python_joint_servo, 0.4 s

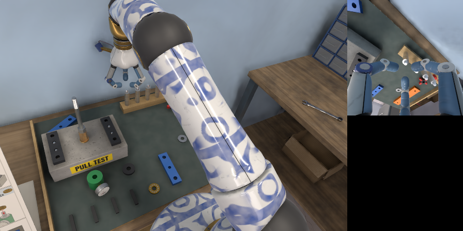R joints -15 54 -27 62 23 70 70, 652 18 913, -2 0 -100, 18 -98 0, 30, tips 0 -23 133, 20 11 133, -20 12 132. Torso joints 517. Base. Camera 42 229 1453, 56 -40 -73, -47 -88 11
arm.servo_j([-0.264, 0.940, -0.470, 1.083, 0.399, 1.221, 1.216])
arm.gripper.move(0.030)
arm.move_thumb(0.000, -0.023, 0.133)
arm.move_index(0.020, 0.011, 0.133)
arm.move_middle(-0.020, 0.012, 0.132)
torso.move(0.517)
base.move(0.000, 0.000, 0.000)

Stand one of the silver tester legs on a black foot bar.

arm.servo_j([-0.265, 0.943, -0.469, 1.092, 0.401, 1.207, 1.214])
arm.move_middle(-0.019, 0.013, 0.132)
